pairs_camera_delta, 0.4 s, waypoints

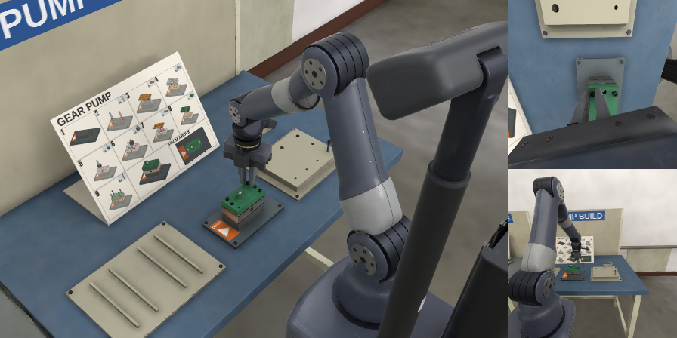R -16 28 1429, -1 74 67, 90 29 -31, 14. Base. Camera 1081, 2 -74 -67

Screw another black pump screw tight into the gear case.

position x=+1 y=+0 z=+0 rotation rx=+0.5 ry=-35.8 rz=-32.2 grip=-14 | base forward=+0 left=+0 turn_left=+0.0
